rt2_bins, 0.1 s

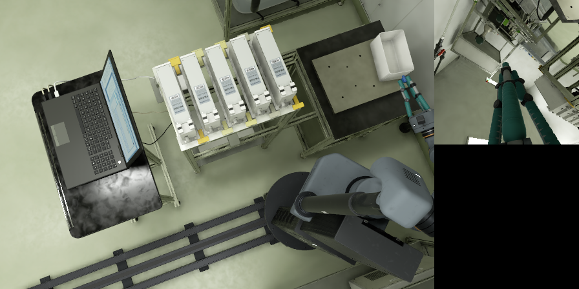R 546 43 305, 63 78 1, -9 8 -99, 19. Base. Camera -217 439 1610, 15 8 -99, 50 -87 0

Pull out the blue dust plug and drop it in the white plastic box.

0 133 128 124 122 133 127 255 128 128 128
